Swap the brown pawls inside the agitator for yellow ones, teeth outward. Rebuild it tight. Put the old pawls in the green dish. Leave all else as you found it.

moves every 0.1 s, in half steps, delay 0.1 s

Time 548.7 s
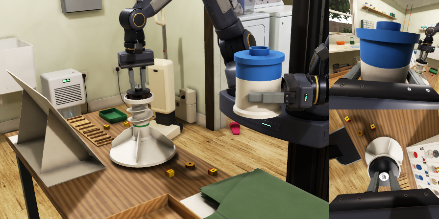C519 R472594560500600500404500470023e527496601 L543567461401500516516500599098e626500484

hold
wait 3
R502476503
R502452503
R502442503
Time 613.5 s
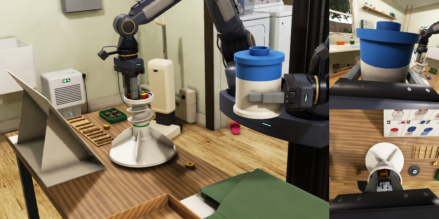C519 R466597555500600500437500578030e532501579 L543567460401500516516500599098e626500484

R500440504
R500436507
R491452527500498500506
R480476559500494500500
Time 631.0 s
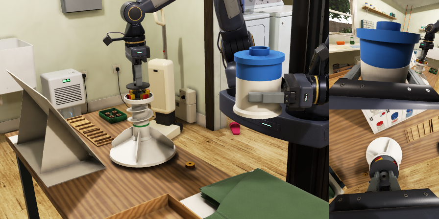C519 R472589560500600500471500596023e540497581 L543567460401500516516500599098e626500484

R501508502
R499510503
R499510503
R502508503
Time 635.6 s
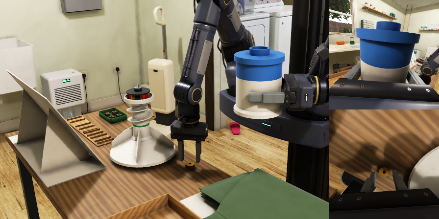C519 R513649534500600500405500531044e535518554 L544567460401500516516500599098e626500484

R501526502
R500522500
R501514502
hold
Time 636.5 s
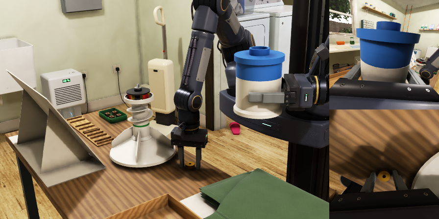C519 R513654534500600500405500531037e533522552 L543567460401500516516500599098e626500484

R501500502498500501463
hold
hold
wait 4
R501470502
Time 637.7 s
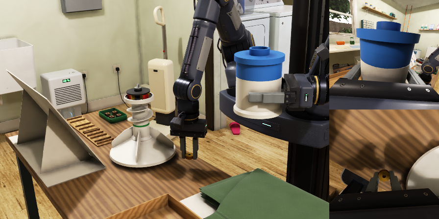C519 R512640534500600500403500522027e538510561 L543567460401500516516500599098e626500484

R479388515500432500500
R475386517502426499500
R475384517502424499500
R477386516500426500500
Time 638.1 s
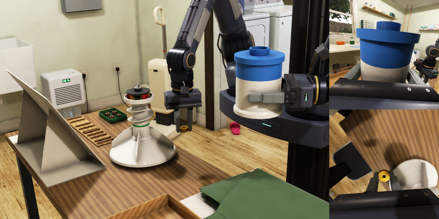C519 R507616537501600500404501472027e538498581 L543567460401500516516500599098e626500484

R475386517500426500500e503468582
R471392522500424500500
R466406525500424500500
R451428535500424500500
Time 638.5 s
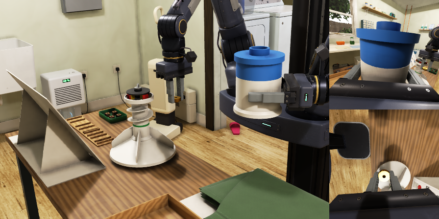C519 R501593541501600500434500425027e538492598 L544567460401500516516500599098e626500484

R437452543500424500500
R423474551500424500500
R415490556500424500500
R415498556498428501500
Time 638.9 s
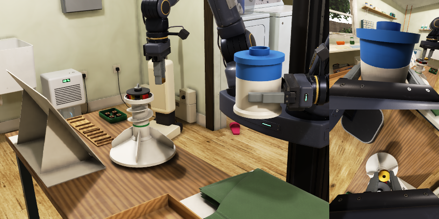C519 R487584550501600500485501401027e531494606 L543567460401500516516500599098e626500484

R425500553499436503500
R449506536501456502500
R475514517500476500500
R491510508
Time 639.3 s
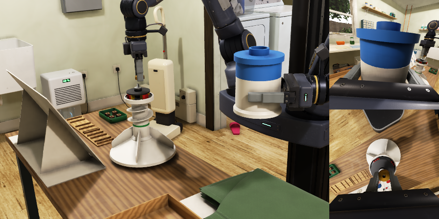C519 R473585559500600501524501403027e526496608 L543567461401500516516500599098e626500484

hold
hold
hold
R501500502
R501502502e502500492
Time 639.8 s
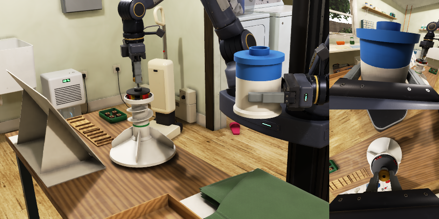C519 R472586560500600500526500403027e526496608 L543567461401500516516500599098e626500484

R501506502
R503506501
R501508502
R501508502
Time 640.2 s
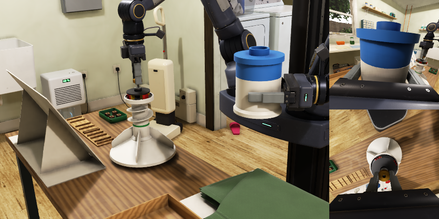C519 R472587560500600500526500403027e526496607 L543567461401500516516500599098e626500484

R501508502
R501508502
R501506502
hold
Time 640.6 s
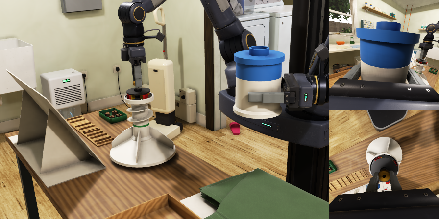C519 R472589560500600500526500403027e525497606 L543567461401500516516500599098e626500484

R501498502
hold
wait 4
R502498503500544500500
R502498503500590500500
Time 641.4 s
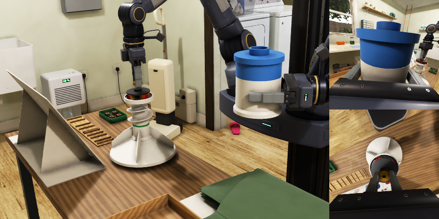C519 R472589560500600500514500401027e526497606 L543567461401500516516500599098e626500484

R501498502500612500500
R501498502500610500500
R501498502500610500500e514496473
R501498502500612500500
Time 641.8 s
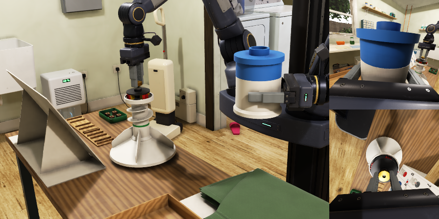C519 R472589560500600500437500422027e528496602 L543567461401500516516500599098e626500484

R501498502500612500500
R501498502500610500500
R501498502500610500500
R501498502500612500500e517500466
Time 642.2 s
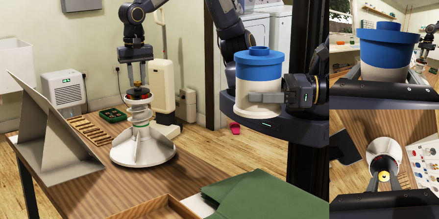C519 R472589560500600500400500493027e531495597 L543567461401500516516500599098e626500484

R501498502500612500500
R501498502500612500500
R501498502500612500500
R501500502500612500500e520506460
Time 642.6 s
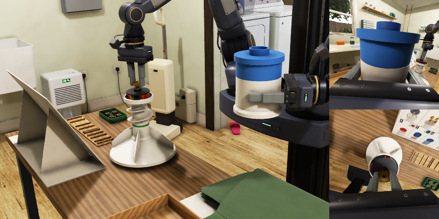C519 R472589560501600500428501570027e535495590 L543567461401500516516500599098e626500484

R501500502501610502500
R501500502501610502500
R499498503500612500500
R499498503500610500500e520514455
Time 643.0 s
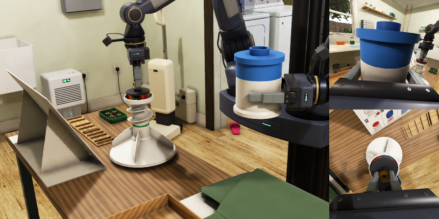C519 R472589560501600500503500600027e539497581 L543567460401500516516500599098e626500484

R499500503501612502500
R502500503501610502500
R500500504501610502500e519522451
R499500503501612502500
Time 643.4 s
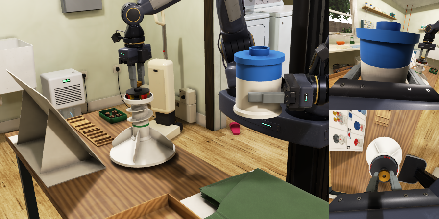C519 R472589560500600500575500566027e543501571 L543567460401500516516500599098e626500484

R499500503501612502500
R500500504501610502500e514532449
R500498504501612502500
R499498503501604502500
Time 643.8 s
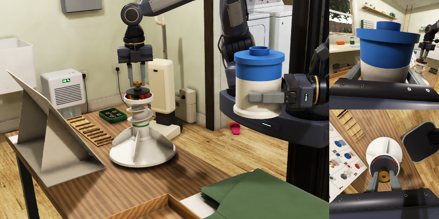C519 R472590560500600500599500488027e547507561 L543567460401500516516500599098e626500484

R499498503501564502500
R500498504500524500500
hold
hold
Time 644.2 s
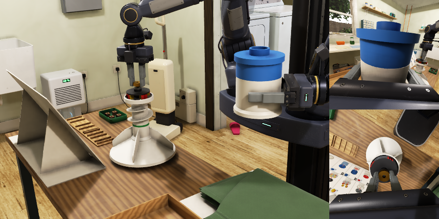C519 R472590560500600500592500460027e547510558 L543567460401500516516500599098e626500484

R501498502501500502500
hold
R500500504500500500510
hold
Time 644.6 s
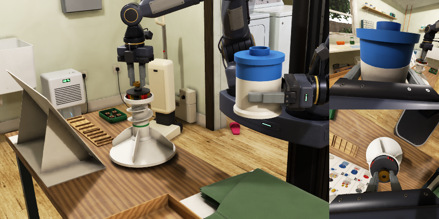C519 R472590560500600500592500460027e547510558 L543567460401500516516500599098e626500484

hold
hold
hold
R501498502
